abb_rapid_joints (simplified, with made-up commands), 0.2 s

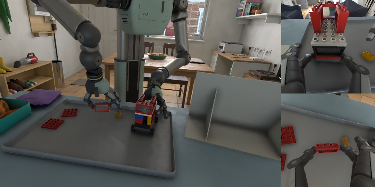R joints 75 74 -104 101 -70 9 49, 345 -404 74, -25 24 -94, 42 90 11, 58, tips 0 -39 145, 23 77 145, 0 36 146, -23 78 145. L joints 16 9 -76 88 19 -27 107, 452 -221 48, 62 -65 -44, -74 -66 -7, 58, tips 0 40 145, 23 -77 145, 0 -36 147, -23 -78 145. Torso joints 789. Base. Camera 984 -638 410, -76 52 -38, 54 84 6
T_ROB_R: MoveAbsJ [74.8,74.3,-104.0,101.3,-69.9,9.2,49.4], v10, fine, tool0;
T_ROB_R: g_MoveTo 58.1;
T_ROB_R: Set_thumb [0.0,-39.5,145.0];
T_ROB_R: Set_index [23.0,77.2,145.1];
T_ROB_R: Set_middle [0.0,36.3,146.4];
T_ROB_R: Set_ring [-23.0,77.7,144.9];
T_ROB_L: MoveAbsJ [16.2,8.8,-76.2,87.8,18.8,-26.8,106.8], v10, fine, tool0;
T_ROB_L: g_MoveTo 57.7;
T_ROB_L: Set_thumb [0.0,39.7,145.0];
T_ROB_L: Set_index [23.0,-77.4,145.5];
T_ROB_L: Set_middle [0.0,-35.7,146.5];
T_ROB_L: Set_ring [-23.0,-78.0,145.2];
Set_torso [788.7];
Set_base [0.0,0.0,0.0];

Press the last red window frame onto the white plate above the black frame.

T_ROB_R: MoveAbsJ [73.5,73.0,-103.7,94.6,-71.2,17.2,50.4], v150, fine, tool0;
T_ROB_R: g_MoveTo 43.2;
T_ROB_R: Set_thumb [0.0,-26.1,142.9];
T_ROB_R: Set_index [23.0,77.3,145.0];
T_ROB_R: Set_middle [0.0,16.6,142.5];
T_ROB_R: Set_ring [-23.0,77.6,144.9];
T_ROB_L: MoveAbsJ [16.2,8.7,-76.2,87.7,18.8,-26.8,106.8], v10, fine, tool0;
T_ROB_L: g_MoveTo 43.0;
T_ROB_L: Set_thumb [0.0,20.9,141.4];
T_ROB_L: Set_index [23.0,-78.1,144.9];
T_ROB_L: Set_middle [0.0,-7.2,138.8];
T_ROB_L: Set_ring [-23.0,-78.2,144.9];
Set_base [-0.2,0.1,0.0];
